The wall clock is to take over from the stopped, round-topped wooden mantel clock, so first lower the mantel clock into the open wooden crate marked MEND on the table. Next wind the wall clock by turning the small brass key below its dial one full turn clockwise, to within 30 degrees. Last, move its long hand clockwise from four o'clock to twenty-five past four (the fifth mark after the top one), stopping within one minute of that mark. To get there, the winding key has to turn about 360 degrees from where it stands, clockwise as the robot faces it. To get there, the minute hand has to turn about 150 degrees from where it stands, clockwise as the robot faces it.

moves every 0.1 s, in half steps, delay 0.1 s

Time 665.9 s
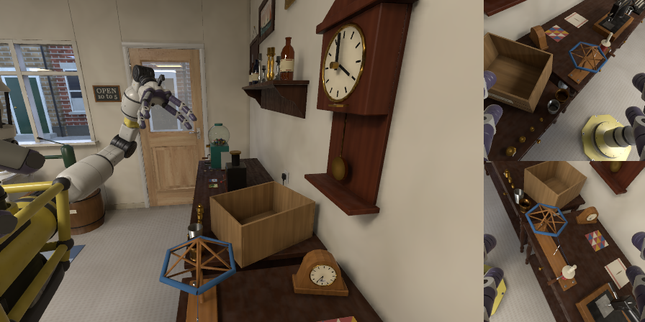C517 R421529303547561564588469464202t529383735i529616735m471616735r471384735e356566175 L417529508551564443433488427202t530617735i529383734m471383734r471617734e319576584

hold
R500496500 L500496500e512502499
R498484499e500484500 L498484499e529500497
R498468499e498468499 L500468500e541490495
R500456500e497454501 L500456500e546476490
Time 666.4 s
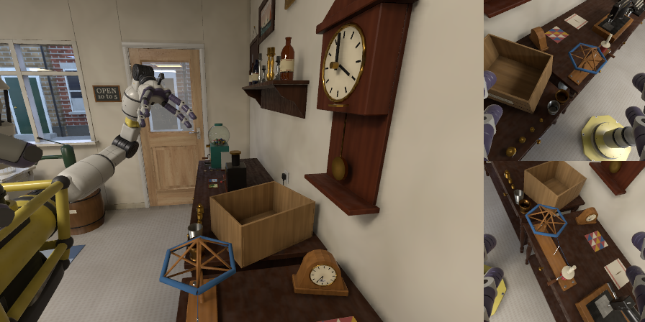C517 R421525302548561564588468464202t529383735i529616735m471616735r471384735e355563175 L417525508551564442433488427202t530617735i529383734m471383734r471617734e324575583

R500446500e494446503 L500446500e548466487
R500452500e495452502 L501452498e541466487
R500456500e498458499 L501458498e531466489
R502462501e501464498 L501462498e522468493
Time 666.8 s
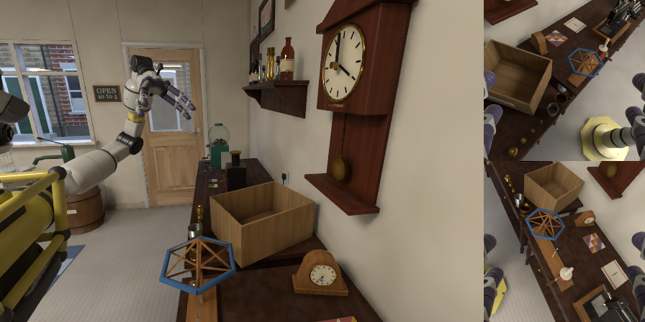C517 R421515302547561563588468465202t529383735i529616735m471616735r471384735e354552176 L417515508551564442433488427202t530617735i529383734m471383734r471617734e332568581

R502462501e501464498 L503462499e522466493
R500464500e501464498 L502464501e522468493
R500458500e501462498 L500458500e522466493
R500460500e503462499 L500462500e523468492
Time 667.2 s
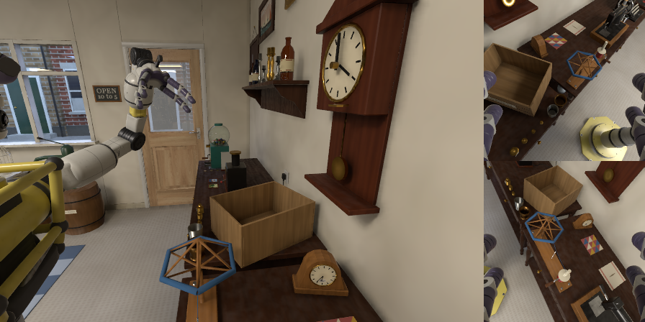C517 R421506303547561564588469464202t529383735i529616735m471616735r471384735e354543176 L417506508551564442433488427202t530617735i529383734m471383734r471617734e336561580

R500470500e504470497 L501472498e521476495
R502484501e505484496 L503484499e518488496
Le513498498
hold
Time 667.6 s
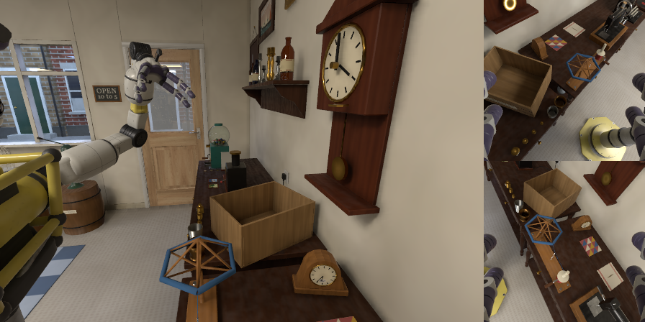C517 R421502303547561564588469464202t529383735i529616735m471616735r471384735e355539175 L417502508551564443433488427202t530617735i529383734m471383734r471617734e340559579

R500498500
hold
Lt500498500i500503500m500503500r500497500
L508506493t500488500i500512500m500512500r500488500e492496503
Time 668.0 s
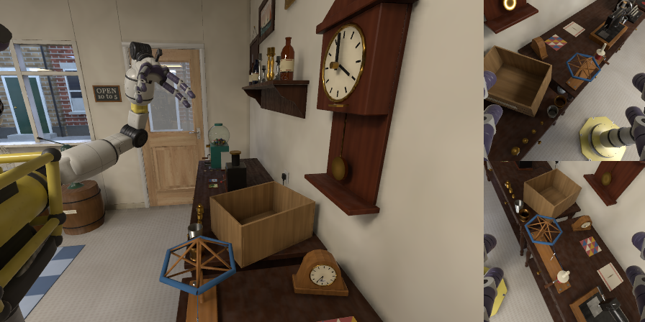C517 R421502303547561564588469464202t529383735i529616735m471616735r471384735e355539175 L417502508551564443433488427202t530616735i529384735m471384735r471616735e340559579

L519514485502498501500t500488500i500512500m500512500r500488500e481494506
L538530470501494503500t500490500i500511500m500511500r500489500e492498503
L559546457501490503500t500494500i500511500m500511500r500489500e513510498
L576558445503488504500t500495500i500511500m500511500r500489500e530514491
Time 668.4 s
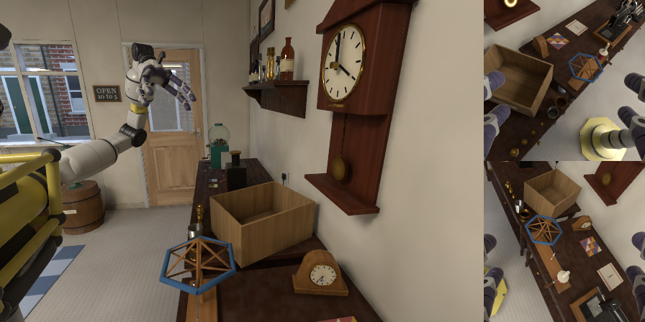C517 R421502303547561564588468464202t529383735i529616735m471616735r471384735e355539175 L425509502551566445436487424178t530603735i529399735m471399735r471601735e340558579

L585564438503488504500t500494500i500511500m500511500r500489500
L583564437503488504500t500493500i500511500m500511500r500489500
L583564437501488503500t500492500i500511500m500511500r500489500
L583564437501488503500t500492500i500511500m500511500r500489500
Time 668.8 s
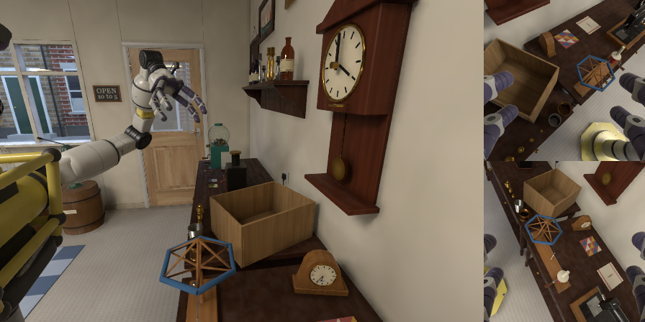C517 R421502303548561564588468464202t529383735i529616735m471616735r471384735e355539175 L444523488553570452444486418155t530594735i529413735m471413735r471587735e350561575

L583566437501488503500t500492500i500511500m500511500r500489500
L583564437504488502500t500491500i500512500m500512500r500488500
L585566437504488502500t500491500i500512500m500512500r500488500
L584566436502488501500t500491500i500512500m500512500r500488500
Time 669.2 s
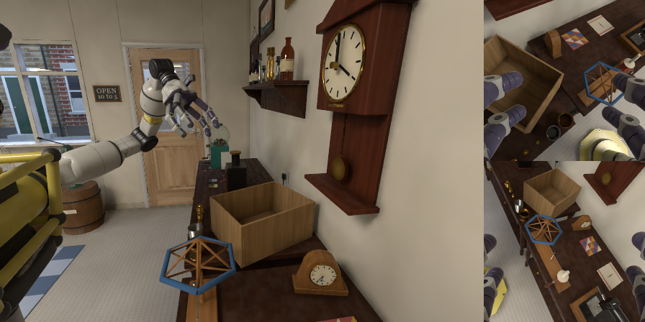C517 R421502303548561563588468464202t529383735i529616735m471616735r471384735e355539175 L462537475554574459452487413130t530583735i529427735m471427735r471573735e362562568

L584566436502486501500t500490500i500505500m500505500r500495500
L585566437502486501500t500490500i500505500m500505500r500495500
L586564435502488501500t500490500i500504500m500504500r500496500
L583564437504488502500t500490500
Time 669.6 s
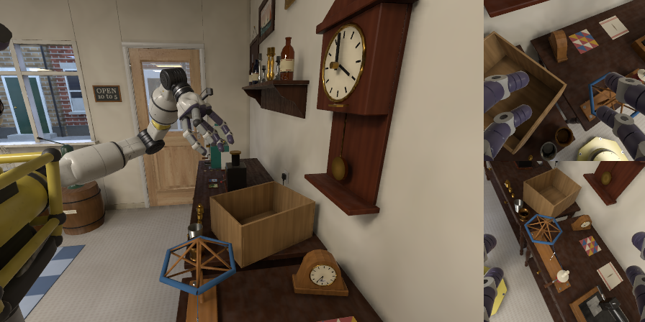C517 R421502303548561563588468464202t529383735i529616735m471616735r471384735e355538175 L480551462554576465460486409110t530570735i529435735m471435735r471565735e375564558

L583566437504486502500t500498500i500506500m500506500r500494500
L585564437502486501500t500499500i500501500m500501500r500499500
L586566435502488501500t500496499i500505499m500505499r500495499
L585566437502488501500t500499500i500498500m500498500r500502500
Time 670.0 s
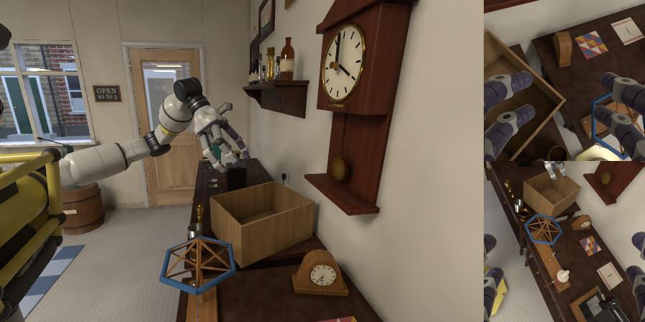C517 R421502303548561563588468464202t529383735i529616735m471616735r471384735e355538175 L498566449554580472469487406101t530566735i529439735m471439735r471561735e388565545

L584566436503486499500t500497500i500498500m500498500r500502500
L585566434504486500500
L586566435504486500500
L585566438503488499500
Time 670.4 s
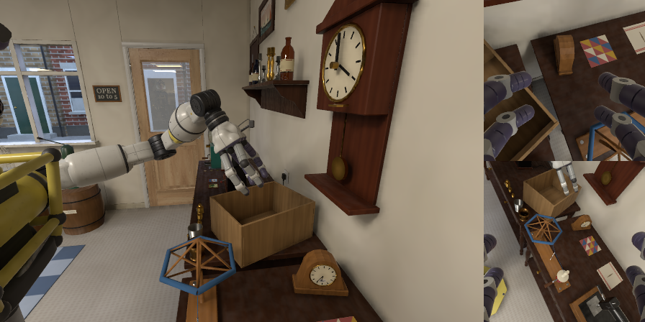C517 R421502303548561563588468464202t529383735i529616735m471616735r471384735e355538175 L517580435552583479479489403100t530563735i529437735m471437735r471563735e400566528

L584568440503488499500
L582570444503488499500
L578572446503488499500
L573576457502490496500
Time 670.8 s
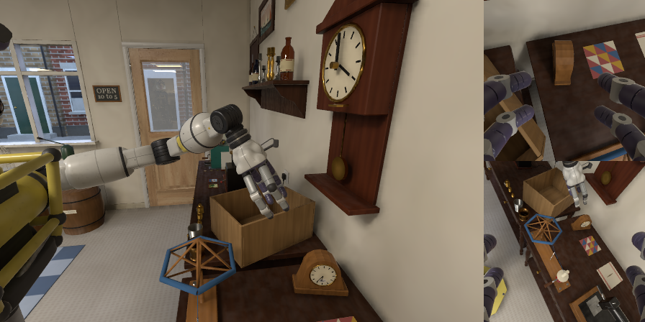C517 R421502303548561563588468464202t529383735i529616735m471616735r471384735e355538175 L534595423550585485487490401100t530563735i529437735m471437735r471563735e409568508

L571584460502492496500
L566586469
L563588475501496494500
L554582483
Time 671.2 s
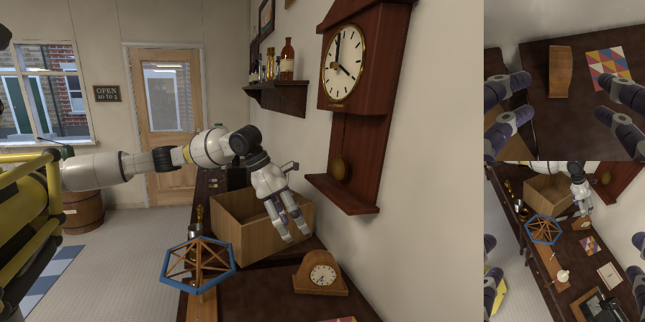C517 R421502303548561563588468464202t529383735i529616735m471616735r471384735e355538175 L548614416550586487490491401100t530563735i529437735m471437735r471563735e415574493

L544574489
L531554494
L519534499500498496500
L508516497
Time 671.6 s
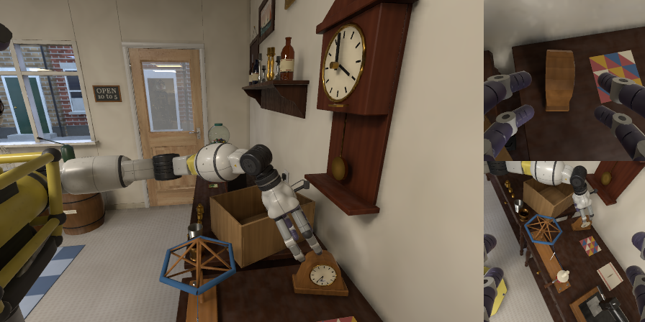C517 R421502303547561564588468464202t529383735i529616735m471616735r471384735e355539175 L556626414551585488491491401100t530563735i529437735m471437735r471563735e416580488

hold
hold
L510512503t500498500i500502500m500502500r500498500
L521528502t500495500i500505500m500505500r500495500
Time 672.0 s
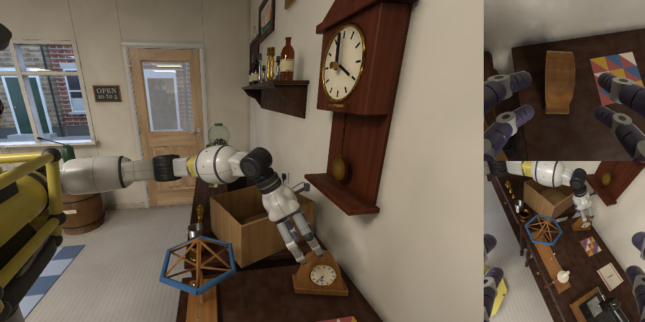C517 R421502303547561564588469464202t529383735i529616735m471616735r471384735e355539175 L557627415552585488492491401100t530563735i529437735m471437735r471563735e416580488

L532544503t500495500
L537550503t500495500i500505500m500505500r500495500
L534552500t500495500i500505500m500505500r500495500
L533550497t500495500i500505500m500505500r500495500
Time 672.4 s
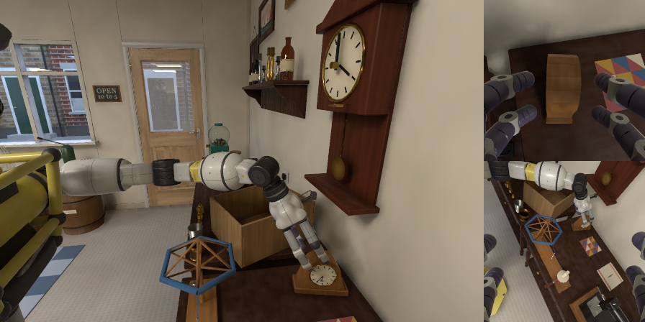C517 R421502303548561564588468464202t529383735i529616735m471616735r471384735e355539175 L564638415551585488491491401088t530556735i529443735m471443735r471557735e418584479

L531548496t500495500i500505500m500505500r500495500
L529546497t500495500i500505500m500505500r500495500
L522536498t500495500i500505500m500505500r500495500
L516526499t500495500i500505500m500505500r500495500
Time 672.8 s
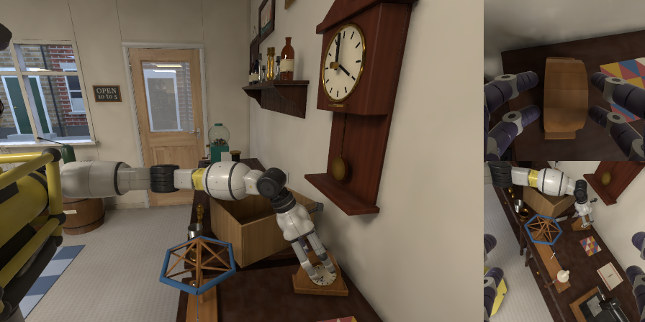C517 R421502303548561563588468464202t529383735i529616735m471616735r471384735e355539175 L570647414551585487491491401076t530550735i529449735m471449735r471551735e418587470

L509512500t500494500i500505500m500505500r500495500
Lt500494500i500505500m500505500r500495500
Lt500494500i500505500m500505500r500495500
Lt500494500i500505500m500505500r500495500
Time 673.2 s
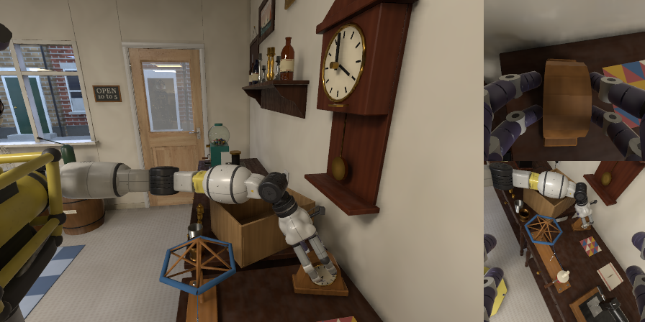C517 R421502303547561564588469464202t529383735i529616735m471616735r471384735e355539175 L571649414552585488491491401063t530543735i529454735m471454735r471546735e419588469

Lt500499500i500505500m500505500r500495500
Li500505500m500501500r500495500
Li500505500r500495500
Li500505500r500495500
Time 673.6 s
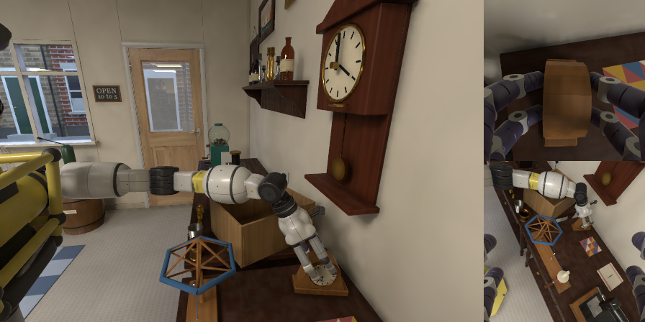C517 R421502303547561564588469464202t529383735i529616735m471616735r471384735e355539175 L571649414552585488491491401058t530543735i529460735m471456735r471540735e419588470

Lt500494498i500506498m500507498r500494498
Lt500486496i500517495m500520495r500482495
Lt500478493i500529490m500531490r500471490
Lt500477493i500531489m500532490r500469489
L500496500
L497484501
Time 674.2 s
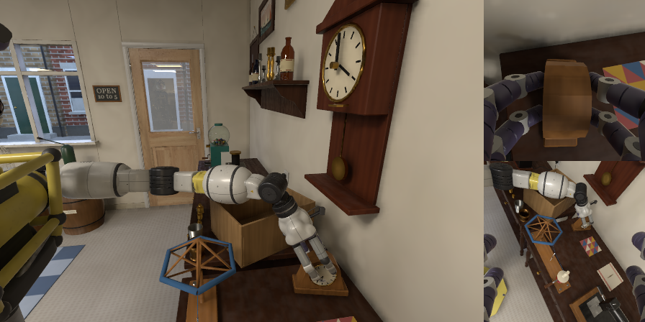C517 R421502303547561564588469464202t529383735i529616735m471616735r471384735e355539175 L571649414552585488491492401054t530541734i529461734m471459734r471538734e419588469

L495468502r500470490
L492444503
L488426505
L483410516500498500500
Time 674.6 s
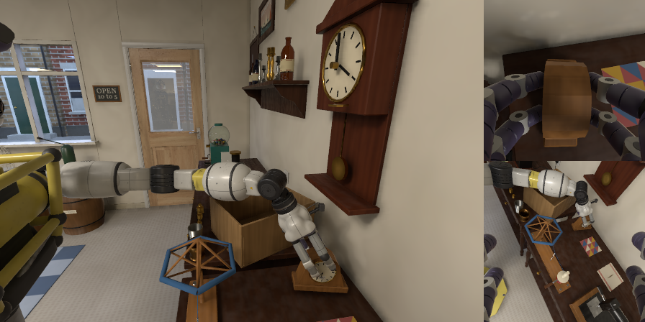C517 R421502303547561564588469465202t529383735i529616735m471616735r471384735e355539175 L570642415552584488492492401054t530541734i529461734m471459734r471538734e418584472

L480404525499496502500
L475400539499494502500
L473398547499492502500e490458545
L472398553500490500500
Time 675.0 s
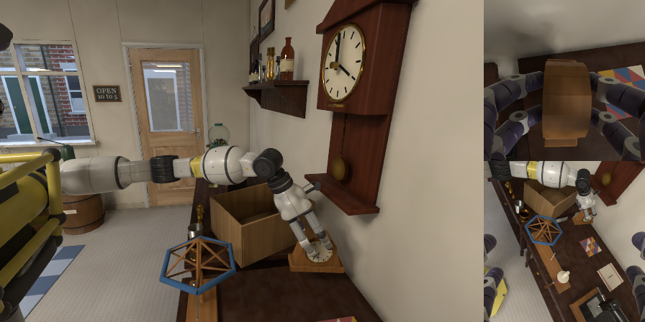C517 R421502303547560564588469464202t529383735i529616735m471616735r471384735e355539175 L565623421553584491496492400054t530541734i529461734m471459734r471538734e417575482

L472398553499490502500
L467406557499490502500
L463412562499492502500
L458424575499490502500
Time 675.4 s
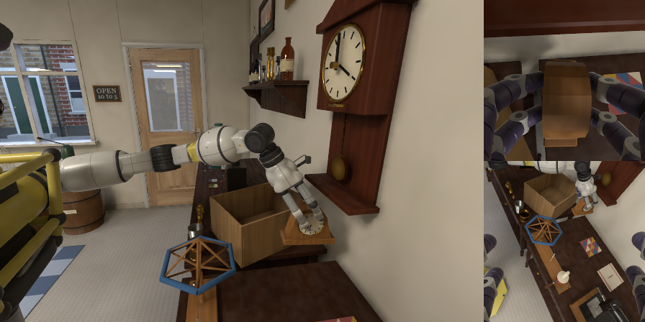C517 R421502302547560564588469465202t529383735i529616735m471616735r471384735e355539175 L559603433554584495503491400054t530541734i529461734m471459734r471538734e414566493

L452434586499488502500
L447454587499490502500
L444466593501490503500
L442480596501488503500
